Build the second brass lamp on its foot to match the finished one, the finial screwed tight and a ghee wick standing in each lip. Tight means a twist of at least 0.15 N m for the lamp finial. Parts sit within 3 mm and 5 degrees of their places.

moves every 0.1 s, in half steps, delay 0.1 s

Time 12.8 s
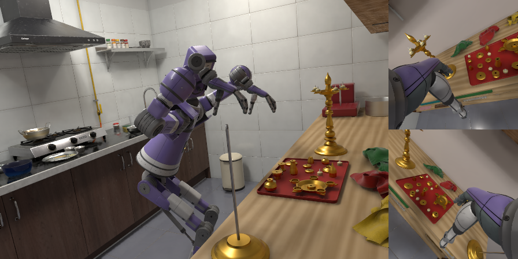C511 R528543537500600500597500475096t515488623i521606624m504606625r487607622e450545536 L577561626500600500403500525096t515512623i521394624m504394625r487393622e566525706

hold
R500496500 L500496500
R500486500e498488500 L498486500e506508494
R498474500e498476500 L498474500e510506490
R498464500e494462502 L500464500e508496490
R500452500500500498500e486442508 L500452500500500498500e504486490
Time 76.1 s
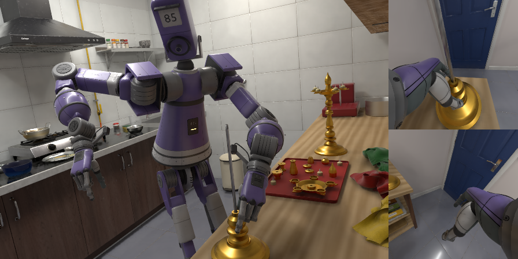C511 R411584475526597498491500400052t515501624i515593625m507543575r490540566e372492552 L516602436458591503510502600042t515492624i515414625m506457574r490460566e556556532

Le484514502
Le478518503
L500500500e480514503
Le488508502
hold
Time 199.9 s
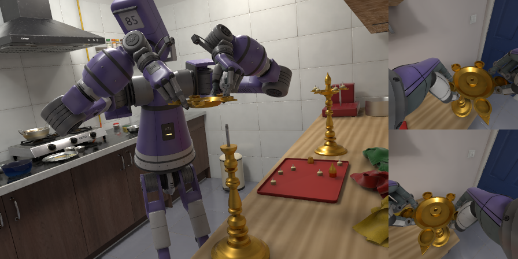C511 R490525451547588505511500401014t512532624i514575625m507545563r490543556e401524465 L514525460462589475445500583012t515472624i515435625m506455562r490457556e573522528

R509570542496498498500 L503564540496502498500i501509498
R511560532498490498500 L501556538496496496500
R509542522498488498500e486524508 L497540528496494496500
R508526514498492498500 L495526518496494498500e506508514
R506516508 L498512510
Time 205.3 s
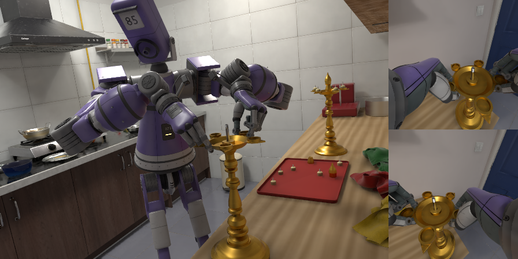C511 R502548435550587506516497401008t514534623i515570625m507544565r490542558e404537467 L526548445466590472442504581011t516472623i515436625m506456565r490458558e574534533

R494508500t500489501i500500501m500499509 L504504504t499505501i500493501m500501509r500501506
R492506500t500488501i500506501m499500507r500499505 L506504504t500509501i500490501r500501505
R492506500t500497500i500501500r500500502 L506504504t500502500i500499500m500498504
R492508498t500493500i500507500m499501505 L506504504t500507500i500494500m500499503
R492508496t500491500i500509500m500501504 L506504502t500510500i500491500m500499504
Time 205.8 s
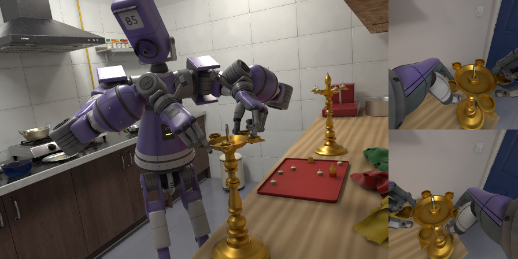C511 R500549436550587505517496401025t515519624i515575626m506543573r490540566e403537468 L527548447467590471442505582024t515480625i515426626m506457572r490460566e575534535

R492506496 L504502502
R494504498
L500498500m500499502
hold
Rm500500501
hold
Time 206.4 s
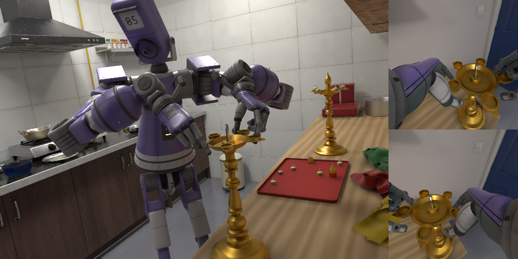C511 R499549435549587506517497401038t515510624i515583626m506544576r490540566e402537468 L528549447466590471442504582039t515490625i515417626m506456576r490460566e575534536

Rm501500500 L500498498m499500500
L500488498m499501499
Rm500500499 L500476498
L504476494m500501499
L508480488m501500499
L512490484
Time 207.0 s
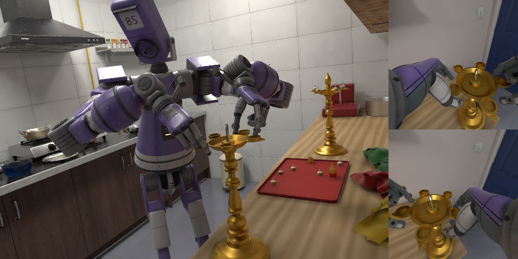C511 R499549435549587506516497401038t515510624i515583626m506544574r490540566e402537468 L529544446466590471442504582038t515490625i515417626m506457575r490460566e575532534

L510496488
L506500492
hold
Lt500497500
hold
Lt500496500
hold
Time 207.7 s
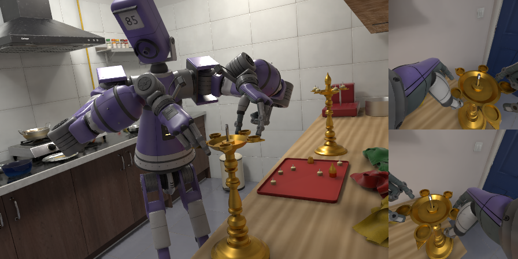C511 R499549435549587506516497401038t515510624i515583626m506543574r490540566e401537468 L530544444466590471442504582040t515492625i515417626m506456575r490460566e575532533

Lt500495500
hold
hold
Rm500501502 Le494516496
Le482540489
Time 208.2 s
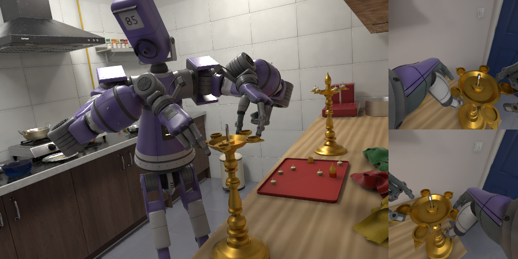C511 R499549435549587506516497401038t515510624i515583626m506543574r490540566e401537468 L530544444466590471442504582038t515490625i515417626m506456575r490460566e575532533

Le470556485
Le466556485
Rm500500501 Le461556483
L500502500t501499499e461552483
Le472532487
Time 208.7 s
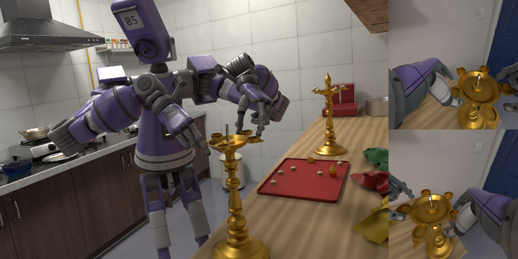C511 R499549435549587506516497401038t515510624i515583626m506544575r490540566e401537468 L530544444466590471442504582037t515488625i515417626m506456575r490460566e565547529

hold
hold
Lt499500500
Re506512502
Rm500499501e520540511 Lt500501501
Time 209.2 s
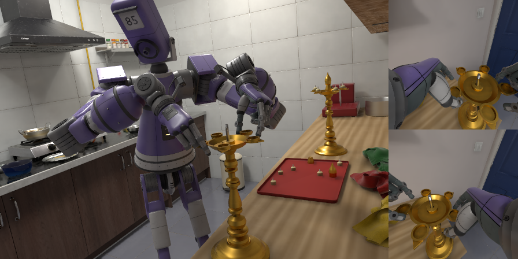C511 R499549435549587506516497401038t515510624i515583626m506544575r490540566e402538468 L530544444466590471442504582037t515488624i515417626m506456575r490460566e564549528

Re535562517 Lt500501501
Re543568523
Re547566525
Re553562530
Rm500501500e559558534
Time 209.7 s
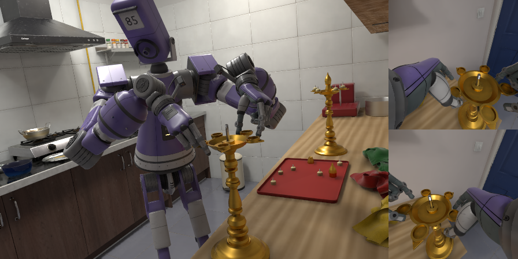C511 R499549435550587506517497401038t515510624i515583626m506543575r490540566e410551472 L530544444467590471442504581038t515489625i515417626m506456575r490460566e564549528

Re557548532
hold
hold
hold
hold
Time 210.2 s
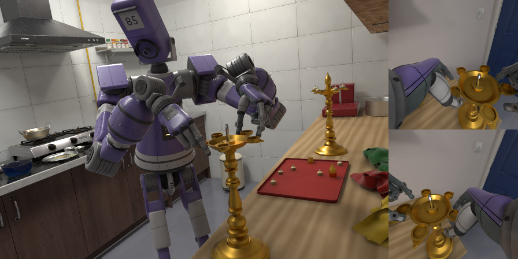C511 R499549435549587506516497401038t515510624i515583626m506544574r490540566e420560477 L530544444467590471442504581038t515489625i515417626m506456575r490460566e564549528

R492488500 L500488508
R482472497 L501474518
R466452495 L513452528
R450444494500498500500t500498500i500501500 L531446541500502502500t500499500i500501500
R426454492500490500500 L560456562498506508500t500496500i500503500m500500499
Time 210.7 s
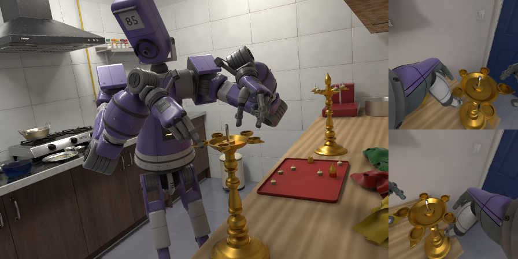C511 R494542435549587506517497401038t515510624i515583626m506544575r490540566e419558476 L532537449466590471442505581038t515489625i515417626m506456575r490460566e565547528

R406478491500480502500t500496500i500504500 L582482579496510514500t500499500i500501500m499500500
R390512493500470502500 L595502589493514518500t500498500i500502500m500500499
R386538495500464502500t500496500i500504500 L599512593491516520500t500494499i500506499m500500498r500499498
R390554501500472506500e413528545 L595520593493516520500t500499500i500502500m501500500r500499500
R390562509498482510500t500496500i500503500e416528553 L595524595493516520500t500494499i500506499m500500499r500500499e502528626
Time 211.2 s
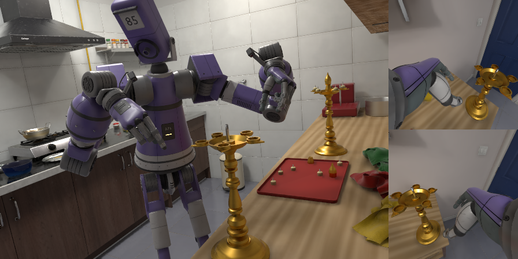C511 R465545434545588517540497408046t515505625i515588626m506544575r490540566e396559481 L556535472450581471452502588030t515484624i515423625m506456573r490459565e578549561

R397564519496492514500e418526562 L589530595493514518500t500501500i500499500m500500501r500501501e483538598
R397568525493496518500t500496500i500504500e418522570 L587538597496510516500e474544581
R399570527493500518500 L579546598502494504500m500500501r500500501e470538575
R399570529493502518500 L573552600512476494500t500500501i499500500e466534575
R401568529498506516500 L563558600516466488500t500499500i500501500e460534569
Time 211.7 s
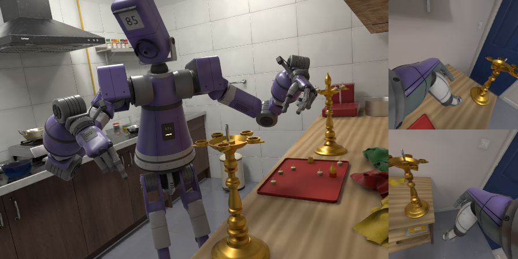C511 R437562440532594513543498410052t515501625i515593626m506544575r490540566e375565500 L578544498444577468451500587031t515485624i515422625m506456574r490460566e571559584

R401566529500510512500 L559564600516464486500t500499500i500501500e452536565
R411562527500512510500 L557568600518466487500t500495499i501505500m500500499r500500499e446538560
R425550524498512508500 L555566598516466488500t500499500i500501500m500500501r499500500
R445540518500510506500 L555572600516464488500t500495500i500504500m500500499r500500499
R464526513502508504500 L553570598516466488500t500501500i500501500m500500501r500500501
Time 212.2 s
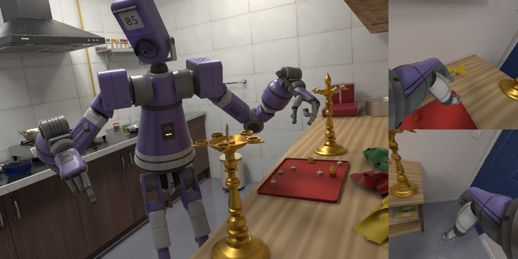C511 R416577447526596509534499406053t515501625i515593626m506544575r490540566e366569522 L593561523464586464426497567026t515481624i515425625m506456574r490460566e557569600

R482514505 L551570602518462487500i499500500
R494504502500502502500 L547570601518460487500t500501500i500499500
L543570603518458487500
L539570605518458487500
L537570607514462490500
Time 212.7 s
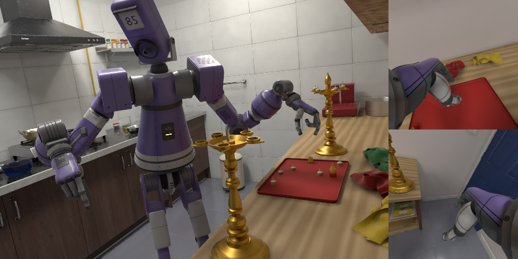C511 R413578448525597508532500405053t515501625i515593626m506544575r490540566e366570524 L607578550487594469407500537026t515481624i515425625m506456574r490460566e540574611

L535570609508464496500
L533570611506464498500
L529570611506464500500
L525570615504464500500
L521566611504464498500
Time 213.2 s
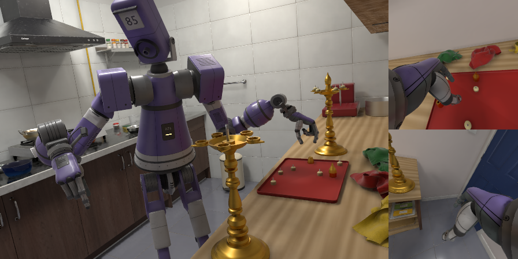C511 R413578447525597508532500405053t515501625i515593626m506544575r490540566e366569524 L616595579499596471400500506025t515481624i515425625m506456574r490460566e526577614

L515560605504464498500
L511554590504468498500
L506538562504476500500
L505526540504484500500
L501514520502492500500
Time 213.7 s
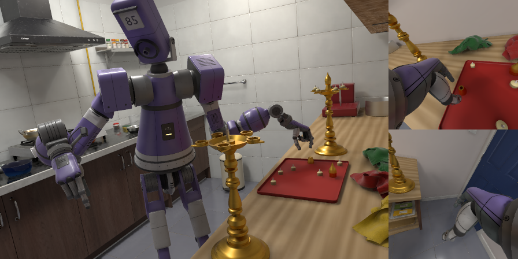C511 R413578448525597508532500405053t515501625i515593626m506544575r490540566e366569524 L619606600506597475402501482025t515481624i515425625m506456574r490460566e520578614

L500508508500496500500
hold
hold
L500500500
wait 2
L506506492500504500500
L514512484500510500500
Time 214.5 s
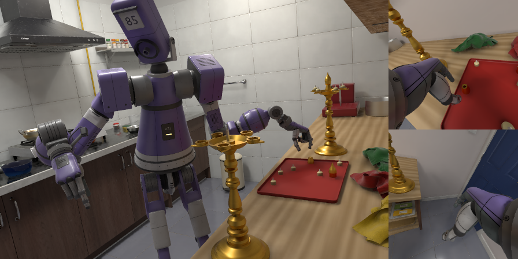C511 R413578447524597508532500405053t515501625i515593626m506544575r490540566e366569524 L619607601506597475402501481025t515481624i515425625m506456574r490460566e520579614

L521522477500516500500
L523530475500520500500
L519540479500514498500
L510546488500506498500t500497500i500502500
L502542496t500495500i500505500
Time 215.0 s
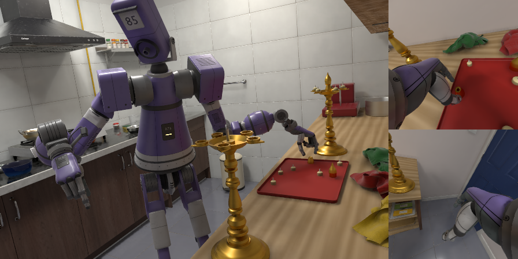C511 R413578448524597508532500405053t515501625i515593626m506544575r490540566e366569524 L624615596504597474400502493025t515481624i515425625m506456574r490460566e524579612

L500532500500500500500
L500520500t500496500i500505500
Lt500497500i500505500
Lt500497500i500505500
Lt500496500i500505500
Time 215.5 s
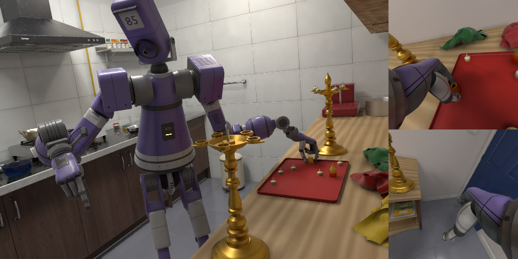C511 R413578447524597508532500405053t515501625i515593626m506544575r490540566e366569524 L624621595503597474400502493017t515475624i515431625m506456574r490460566e524579611

Li500505500
Lt500501500i500505500
Lt500494499i501506499r500500499
Lt501480494i503519493m500500497r500500497
Lt503467487i505529486
Lt504464484i506532483m500500497r500500497
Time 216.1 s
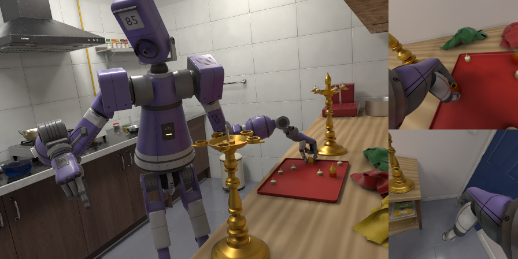C511 R413578447524597508532500405053t515501625i515593626m506544575r490540566e366569524 L624621595504597474400502493011t515473624i516438625m506456573r490460565e524579611

Lt504464484i506532483m500500497r500500497
Lm500500497
Lt504465485m500500497r500500497
Lm500500497r500500497
hold
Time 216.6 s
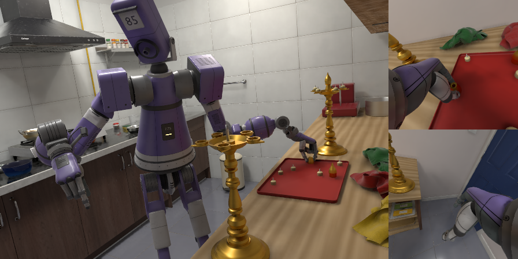C511 R413578447524597508532500405053t515501625i515593626m506544575r490540566e366569524 L624621595504597474400502493009t515471624i515438625m507456569r490460560e524579611

Lm500500497r500499497
hold
Lm500500497
Lm500500497r500499499
L500502502
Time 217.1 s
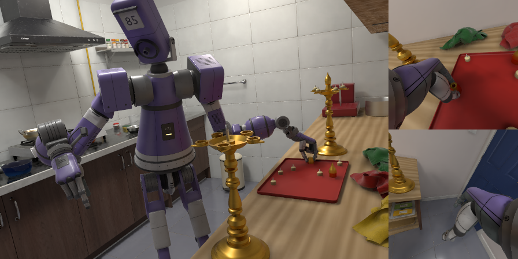C511 R413578447524597508532500405053t515501625i515593626m506544575r490540566e366569524 L624621595503597474400502493009t515471624i515438625m507456565r490459557e524579611

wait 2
L500502500
hold
L500494500
L500478500
L498454492500502500500
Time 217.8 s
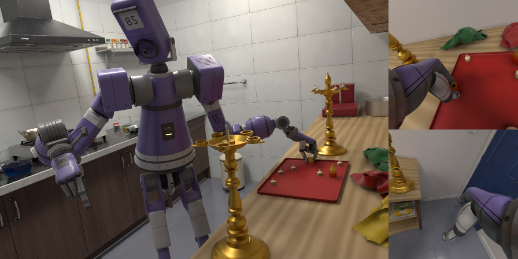C511 R413579447524597508532500405053t515501625i515593626m506544575r490540566e366569524 L624620596503597474400501493009t515471624i515438625m507456563r490458556e524579612

L495432478500506500500
L489422456500510500500e508496504
L482424433500514500500
L477428417500518500500
L475428413500520500500
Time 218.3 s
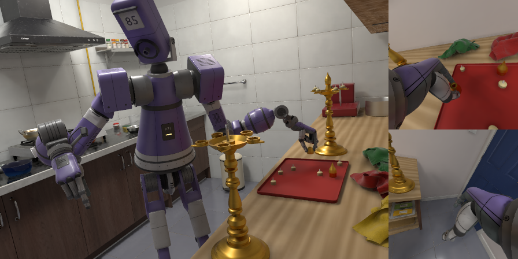C511 R413578448524597508532500405053t515501625i515593626m506544575r490540566e366570524 L621603585501597475400502501009t515471624i515438625m507456563r490458556e526578613

L477428413498520500500
L477430413498522502500
L475432411500522502500
L471436411500520500500
L467440407500522500500
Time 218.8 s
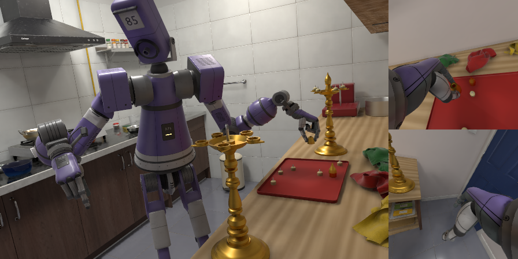C511 R413578448524597508532500405053t515501625i515593626m506544575r490540566e366569524 L614585562497597475402502520009t515471624i515438625m507456563r490458556e536575611

L467444407498526502500
L465450407498530502500
L463452403500534500500
L461460403500536500500
L457464403498536500500
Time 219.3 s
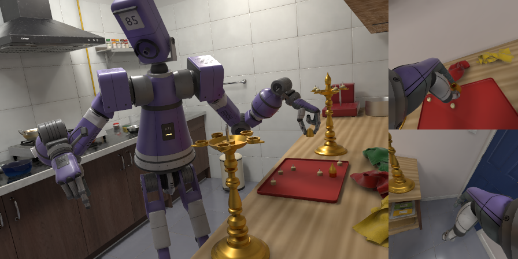C511 R413578448524597508532500405053t515501625i515593626m506544575r490540566e366569524 L604571537491597477410502544009t515471624i515438625m507456563r490458556e551571605

L455466403498534500500
L451464400500534500500
L449466404500532502500
L447466406498532502500
L443464406498530502500
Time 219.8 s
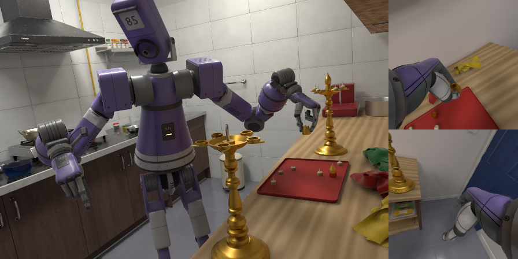C511 R413578447524597508532500405053t515501625i515593626m506544575r490540566e366569524 L591563512484597481428501569009t515471624i515438625m507456563r490458556e566562593

L441462408498528500500
L437460410498528500500
L433462414498526502500
L432462418498524502500e526468419
L430458418496524502500
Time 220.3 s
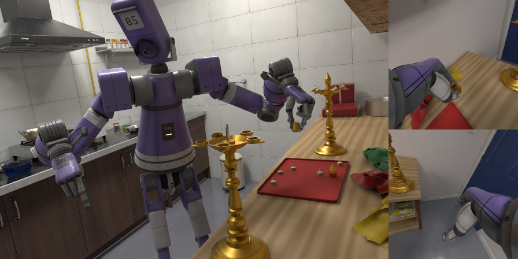C511 R413578447524597508532500405053t515501625i515593626m506544575r490540566e366569524 L574553490479597486447500585009t515471624i515438625m507456563r490458556e578550575

L428458418496522502500
L426460418498522500500
L424458418498522500500
L426458418498522500500
L428460420498522502500
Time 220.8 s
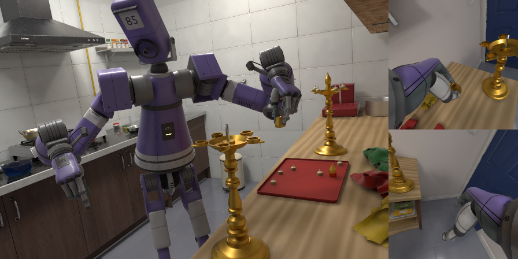C511 R413579447524597508532500405053t515501625i515593626m506544575r490540566e366569524 L555543469477597490465501594009t515471624i515438625m507456563r490458556e576546547

L428460422498522502500
L428460422498520500500
L426458420498520500500
L430460424498520500500
L432462426498520500500
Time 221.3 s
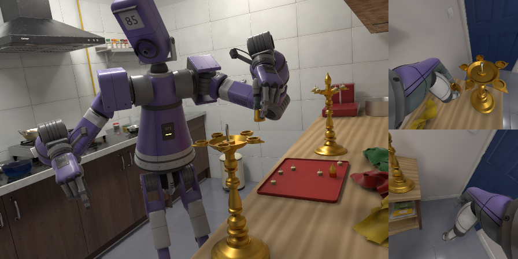C511 R413578447524597508532500405053t515501625i515593626m506544575r490540566e366569524 L538534450475597494482501598009t515471624i515438625m507456563r490458556e567540526

L444470440498516500500
L459478457498512500500
L479488475498508500500
L490494488
hold
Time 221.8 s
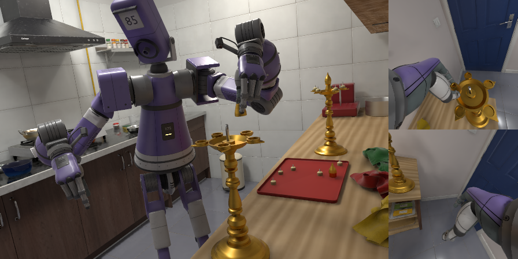C511 R413578447524597508532500405053t515501625i515593626m506544575r490540566e366569524 L525526436475597498496501600009t515471624i515438625m507456563r490458556e557531512

hold
L500498500
hold
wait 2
L486504500
L470506499
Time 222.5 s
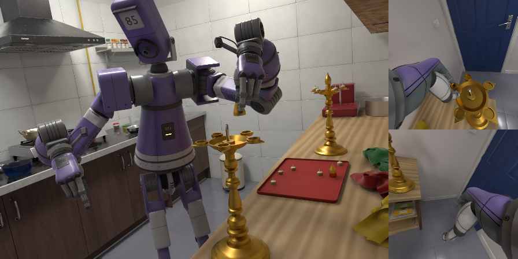C511 R413578447524597508532500405053t515501625i515593626m506544575r490540566e366569524 L525526436475597497495502600009t515471624i515438625m507456563r490458556e557531512

L458510499
L458512499
L474518499
L490522500
L500522500
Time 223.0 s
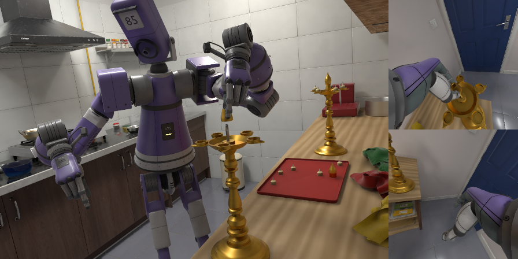C511 R413579447524597508532500405053t515501625i515593626m506544575r490540566e366569524 L516530436475597497495502600009t515471624i515438625m507456563r490458556e553534511

L502518500
L500510500
hold
hold
hold
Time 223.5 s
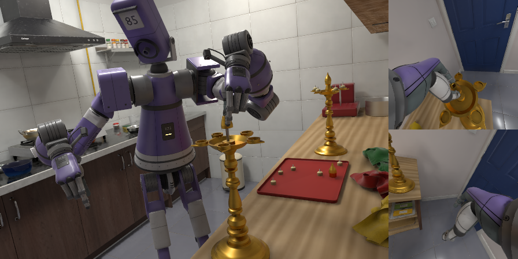C511 R413578447524597508532500405053t515501625i515593626m506544575r490540566e366569524 L516533436475597497495502600009t515471624i515438625m507456563r490458556e554536512

L500510500
L500522500
L500532500
L500532500
L502528500
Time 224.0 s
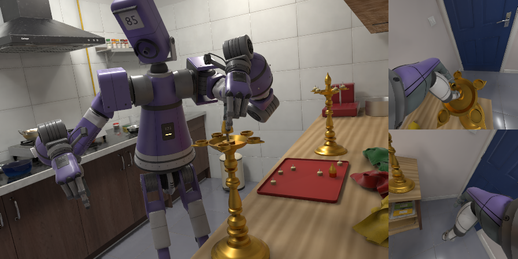C511 R413578447524597508532500405053t515501625i515593626m506544575r490540566e366569524 L516537436475597497495502600009t515471624i515438625m507456563r490458556e554539513

L502522500t503472490i505525490m500499500r500499499
L500512502t501490498i502509498r500499500
L500506500t500501500i500499500m500501500r500501500
Lm500501500r500501501
Lt500502499i500499499
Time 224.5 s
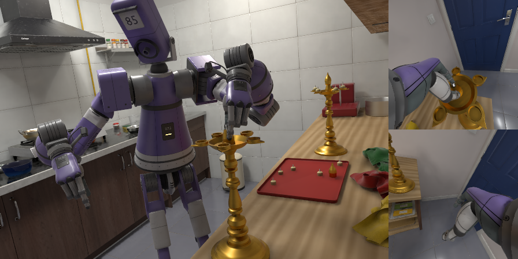C511 R413578448524597508532500405053t515501625i515593626m506544575r490540566e366569524 L516542436475597497495502600012t516473624i515436625m507456563r490458556e554542515

Lt500502500i500498500
Lt500505500i500495500m500500502r500500501
Lt500508500i500490500m500501506r500501505
Lt500505500i500493500r500502506
Lm500500506r500502506
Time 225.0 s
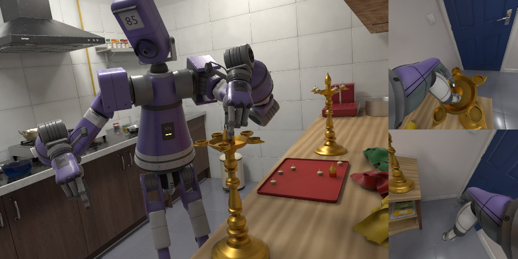C511 R413578447524597508532500405053t515501625i515593626m506544575r490540566e366569524 L516542436475597497495502600022t515480624i515429625m507457566r490459559e554542515

Lt500499500m499499506r500500505
Lr500500503
hold
Lm500500502r500500501
hold
L502498500
L514490500
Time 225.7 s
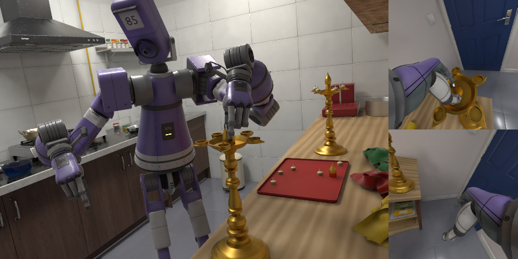C511 R413578447524597508532500405053t515501625i515593626m506544575r490540566e366569524 L516542436475597497495502600023t515480624i515427625m506457574r490460566e554542515

L528478503
L546462503
L558452504
L552456502
L536470501
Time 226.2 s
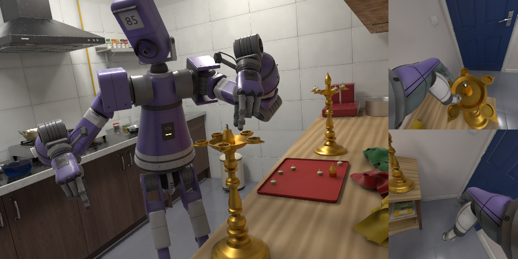C511 R413578447524597508532500405053t515501625i515593626m506544575r490540566e366569524 L525535436475597497495502600023t515480624i515427625m506457574r490460566e557537515

L518486501
L506494500
hold
L500500500
hold
